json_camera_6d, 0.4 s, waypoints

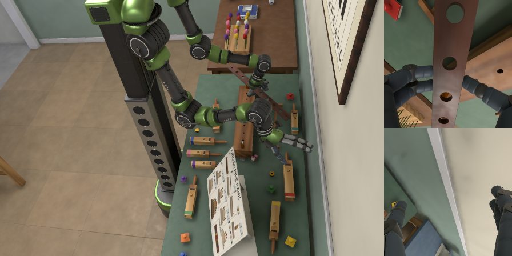R 394 102 1245, 80 59 7, 38 -42 -82, 126, tips 0 -75 146, 12 74 147, -12 74 147. L 385 -210 1902, 27 37 89, -76 65 -4, 34, tips 0 26 128, 12 -26 130, -12 -26 130. Base. Camera 1481, -14 -64 -76
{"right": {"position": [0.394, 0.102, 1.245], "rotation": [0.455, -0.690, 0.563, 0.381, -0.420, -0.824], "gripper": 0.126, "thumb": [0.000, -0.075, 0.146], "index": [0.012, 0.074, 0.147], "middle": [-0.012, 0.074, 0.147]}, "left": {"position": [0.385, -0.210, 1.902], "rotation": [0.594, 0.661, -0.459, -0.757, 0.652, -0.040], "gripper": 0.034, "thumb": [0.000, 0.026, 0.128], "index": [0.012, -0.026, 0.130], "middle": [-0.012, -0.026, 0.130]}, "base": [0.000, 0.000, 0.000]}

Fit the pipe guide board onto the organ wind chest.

{"right": {"position": [0.394, 0.102, 1.245], "rotation": [0.455, -0.690, 0.562, 0.381, -0.420, -0.824], "gripper": 0.126, "thumb": [0.000, -0.075, 0.146], "index": [0.012, 0.074, 0.147], "middle": [-0.012, 0.074, 0.147]}, "left": {"position": [0.381, -0.197, 1.885], "rotation": [0.101, 0.835, -0.540, -0.913, 0.294, 0.283], "gripper": 0.019, "thumb": [0.000, 0.011, 0.122], "index": [0.012, -0.014, 0.125], "middle": [-0.012, -0.014, 0.125]}, "base": [0.000, 0.000, 0.000]}
